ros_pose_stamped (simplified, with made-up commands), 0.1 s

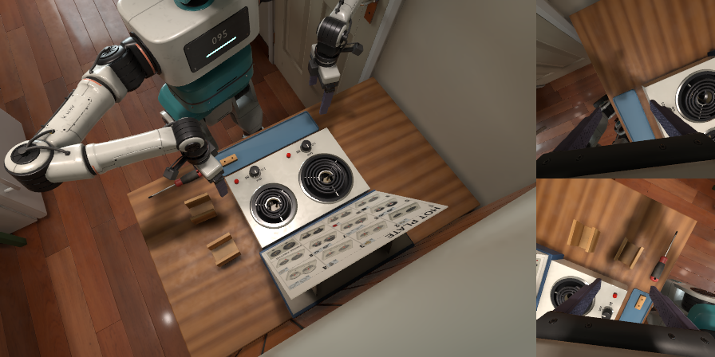R 330 -229 948, 0 0 -100, -100 -3 0, 110. L 335 218 946, 1 -1 -100, 88 -48 1, 110. Base. Camera 713 -324 1809, -29 24 -93, 67 75 -1
right_pose: {position: {x: 0.3300, y: -0.2293, z: 0.9480}, orientation: {x: 0.717, y: -0.697, z: -0.001, w: 0.000}}
right_gripper: {position: 0.1104}
left_pose: {position: {x: 0.3346, y: 0.2179, z: 0.9464}, orientation: {x: 0.859, y: 0.512, z: 0.002, w: 0.006}}
left_gripper: {position: 0.1097}
base: {forward: 0.0000, left: 0.0000, turn_left: 0.000}

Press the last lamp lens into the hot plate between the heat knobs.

right_pose: {position: {x: 0.3300, y: -0.2295, z: 0.9476}, orientation: {x: 0.717, y: -0.697, z: 0.000, w: 0.000}}
left_pose: {position: {x: 0.3309, y: 0.2299, z: 0.9474}, orientation: {x: 0.859, y: 0.512, z: 0.002, w: 0.001}}
